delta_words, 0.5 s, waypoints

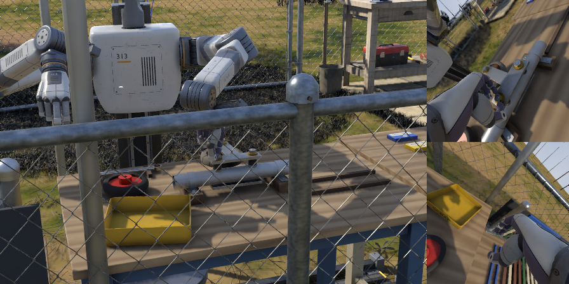R -377 429 1442, 0 100 0, 16 0 -99, 48, tips 15 15 124, 24 78 125, 6 79 125, -10 40 66, -21 39 60. L -6 550 1525, 0 100 0, -23 0 -97, 12, tips 18 -28 108, 18 -65 108, 6 -44 74, -10 -40 66, -21 -39 60. Base. Camera 651, -1 31 95, 100 2 0

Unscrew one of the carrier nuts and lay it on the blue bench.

R right 0 ccw 1 open 1t500500500i500500500m500500500r500500500l501500500 L right 0 ccw 1 close 6t500496498i501504498m500500499r500500498l501500498 B500500500
